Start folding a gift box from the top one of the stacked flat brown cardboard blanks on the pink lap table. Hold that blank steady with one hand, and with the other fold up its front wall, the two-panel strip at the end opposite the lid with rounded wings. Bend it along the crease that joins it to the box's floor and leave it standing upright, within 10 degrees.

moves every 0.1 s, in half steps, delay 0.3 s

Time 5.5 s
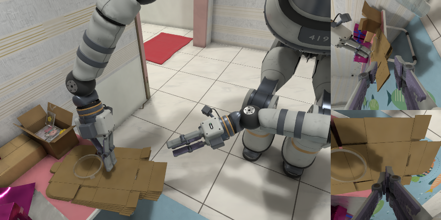C539 R455622345515593467597479485000e490517372 L501625361407534490528588537036e611586334

R497540492498498499500 L483510493
R496538494 L479512489
R499524497 L479514489500498500500
R500514500 L478514491
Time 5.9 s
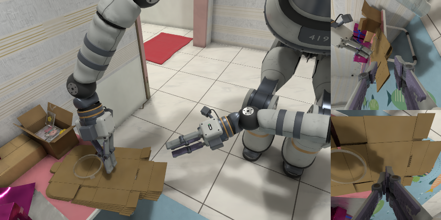C539 R455625345515593466597479486000e490519372 L500626360407534490528588538036e611586335

R500512500 L481514490
L488508493
hold
hold
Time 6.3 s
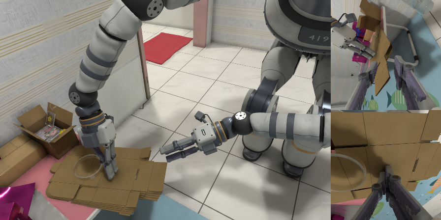C539 R454629344515593466597479486000e489525372 L495629358407534489528588538036e607585337

hold
R500508500 L500496496
L499492493
L499490491
L499492493
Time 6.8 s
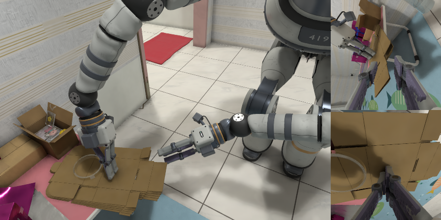C539 R454629344515593466597479486000e489525372 L495629357407534489528588538036e605584338

L499492493
L498492495
L498488495
R500508500 L496484494
